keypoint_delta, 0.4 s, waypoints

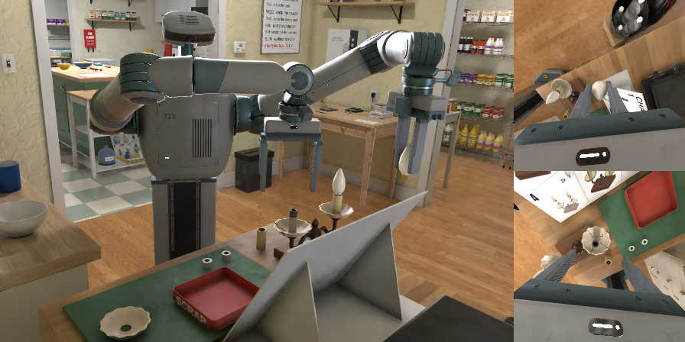R 90 364 1009, -1 100 0, -100 -1 -8, 112. L 355 289 969, 0 100 0, 43 0 -90, 34. Base. Camera 1473, 1 31 95, 100 -4 0

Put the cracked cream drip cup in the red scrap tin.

R515528481501500493501501502 L500500500498500503501500495 B500500500
